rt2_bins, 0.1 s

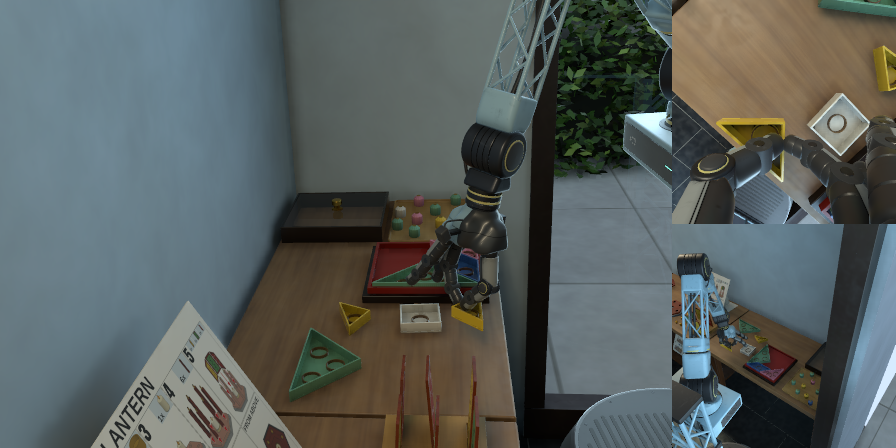R 581 276 892, 19 2 -98, 60 -79 11, 0, tips 0 -12 175, 30 102 174, 0 8 178, -30 95 176. Base. Camera 762 1536 1551, 3 -93 -37, -100 0 -6

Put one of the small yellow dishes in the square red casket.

0 129 109 128 128 128 128 255 128 128 128 128 128 128 128 128 128 128 128 128 128 128 128
